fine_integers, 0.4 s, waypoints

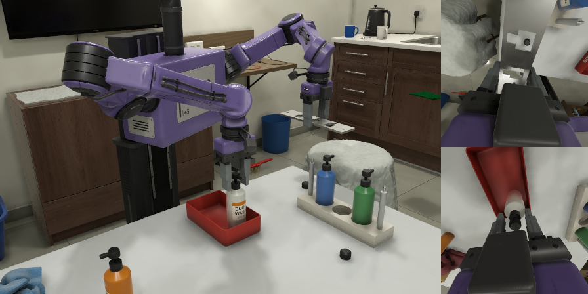R 388 -186 141, 0 0 -100, 39 92 0, 44. L 444 189 210, -1 0 -100, -34 -94 0, 58. Base. Camera 895 -959 594, -54 76 -36, 82 57 -3
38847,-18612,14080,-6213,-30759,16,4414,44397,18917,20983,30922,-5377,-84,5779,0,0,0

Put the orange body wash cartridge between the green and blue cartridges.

38795,-18702,15349,-7026,-30621,-109,4414,44418,18895,21007,30897,-5292,-83,4769,1,0,3
